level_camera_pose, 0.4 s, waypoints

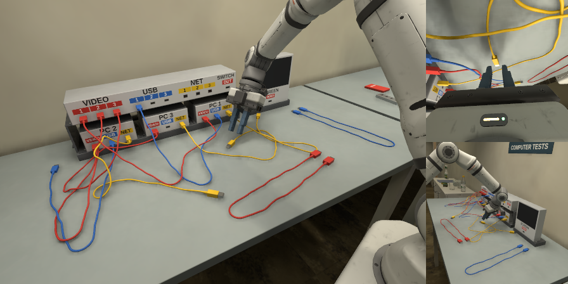R 56 359 650, -34 85 -41, 77 0 -64, 22. Camera 412, -2 53 85, 100 5 0
R514590412466585459577500436022

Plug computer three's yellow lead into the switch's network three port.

R511597411472585455585500447022
